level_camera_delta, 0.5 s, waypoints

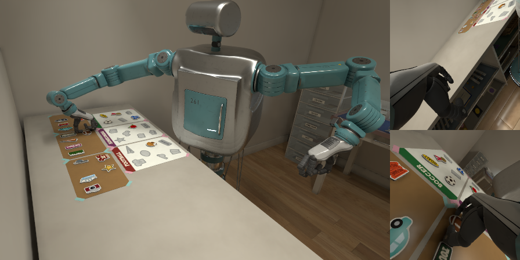R -507 539 1068, 0 100 0, 83 0 56, 18, tips 17 23 107, 17 68 108, 7 44 70. L 389 403 595, 0 100 0, 94 0 33, 28, tips 16 -17 107, 16 -76 107, 6 -44 75. Base. Camera 535, 3 41 91, 100 -7 0

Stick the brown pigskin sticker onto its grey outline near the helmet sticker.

R500499499511500507482t500514495i503485493m500500495 L500500500500500500501t500500499i500500500m500500500 B500500500
